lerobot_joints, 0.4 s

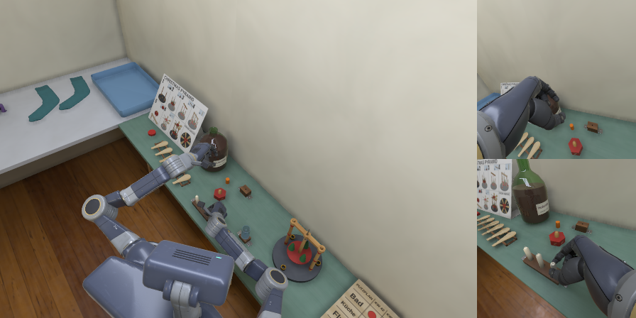R joints -27 64 -70 52 19 -49 105, 510 331 64, 3 63 -78, 100 -3 2, 2, tips 15 33 124, 16 57 126, 6 44 71, -10 40 63, -21 39 57. L joints 77 91 -66 101 64 -54 59, 578 352 342, 52 -24 -82, -82 -39 -41, 15, tips 15 -26 124, 15 -68 125, 7 -43 74, -10 -40 66, -21 -39 59. Torso joints 489. Base. Camera -125 -198 1304, 58 36 -73, 58 -81 6
{"right_j1.pos": -27.2, "right_j2.pos": 64.3, "right_j3.pos": -70.4, "right_j4.pos": 52.0, "right_j5.pos": 18.8, "right_j6.pos": -49.4, "right_j7.pos": 105.3, "right_grip.pos": 2, "right_thumb_x.pos": 14.7, "right_thumb_y.pos": 33.2, "right_thumb_z.pos": 124.4, "right_index_x.pos": 16.2, "right_index_y.pos": 57.1, "right_index_z.pos": 126.0, "right_middle_x.pos": 6.1, "right_middle_y.pos": 43.6, "right_middle_z.pos": 70.6, "right_ring_x.pos": -9.7, "right_ring_y.pos": 40.3, "right_ring_z.pos": 62.5, "right_little_x.pos": -20.9, "right_little_y.pos": 39.4, "right_little_z.pos": 56.6, "left_j1.pos": 77.0, "left_j2.pos": 90.9, "left_j3.pos": -66.3, "left_j4.pos": 101.3, "left_j5.pos": 63.6, "left_j6.pos": -54.4, "left_j7.pos": 58.6, "left_grip.pos": 16, "left_thumb_x.pos": 15.0, "left_thumb_y.pos": -25.7, "left_thumb_z.pos": 124.2, "left_index_x.pos": 15.3, "left_index_y.pos": -68.2, "left_index_z.pos": 125.3, "left_middle_x.pos": 6.7, "left_middle_y.pos": -43.2, "left_middle_z.pos": 73.8, "left_ring_x.pos": -9.9, "left_ring_y.pos": -40.3, "left_ring_z.pos": 65.6, "left_little_x.pos": -21.3, "left_little_y.pos": -38.8, "left_little_z.pos": 59.3, "t1.pos": 488.7, "forward.pos": 0.0, "left.pos": 0.0, "turn_left.pos": 0.0}

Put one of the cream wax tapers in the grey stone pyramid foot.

{"right_j1.pos": -26.5, "right_j2.pos": 66.5, "right_j3.pos": -70.4, "right_j4.pos": 54.1, "right_j5.pos": 21.1, "right_j6.pos": -52.1, "right_j7.pos": 104.4, "right_grip.pos": 0, "right_thumb_x.pos": 15.9, "right_thumb_y.pos": 44.3, "right_thumb_z.pos": 121.3, "right_index_x.pos": 17.3, "right_index_y.pos": 45.1, "right_index_z.pos": 122.0, "right_middle_x.pos": 6.1, "right_middle_y.pos": 43.7, "right_middle_z.pos": 66.6, "right_ring_x.pos": -9.6, "right_ring_y.pos": 40.3, "right_ring_z.pos": 58.5, "right_little_x.pos": -20.9, "right_little_y.pos": 39.4, "right_little_z.pos": 54.6, "left_j1.pos": 77.0, "left_j2.pos": 90.7, "left_j3.pos": -66.5, "left_j4.pos": 101.4, "left_j5.pos": 63.4, "left_j6.pos": -54.3, "left_j7.pos": 58.6, "left_grip.pos": 16, "left_thumb_x.pos": 15.1, "left_thumb_y.pos": -24.9, "left_thumb_z.pos": 124.8, "left_index_x.pos": 14.7, "left_index_y.pos": -67.7, "left_index_z.pos": 125.8, "left_middle_x.pos": 6.6, "left_middle_y.pos": -43.3, "left_middle_z.pos": 73.2, "left_ring_x.pos": -10.0, "left_ring_y.pos": -40.4, "left_ring_z.pos": 65.8, "left_little_x.pos": -21.0, "left_little_y.pos": -39.0, "left_little_z.pos": 58.5, "t1.pos": 490.0, "forward.pos": -0.2, "left.pos": 0.0, "turn_left.pos": 0.0}
